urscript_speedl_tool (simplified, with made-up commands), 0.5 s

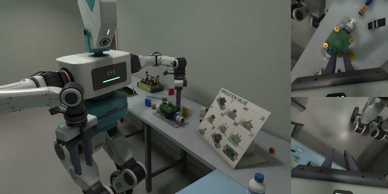R -216 469 572, 0 100 0, 51 0 86, 39. L 192 516 1184, 0 100 0, 19 0 98, 26. Base. Camera 616, -1 36 93, 100 2 0

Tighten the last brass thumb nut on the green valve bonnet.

right: speedl(in_tool([0.000, 0.000, 0.000, 0.00, 0.00, 0.00]), a=5)
right: rq_move(177)
left: speedl(in_tool([0.000, 0.000, 0.000, 0.00, 0.00, -1.76]), a=5)
left: rq_move(204)
set_base([0.000, 0.000, 0.000])
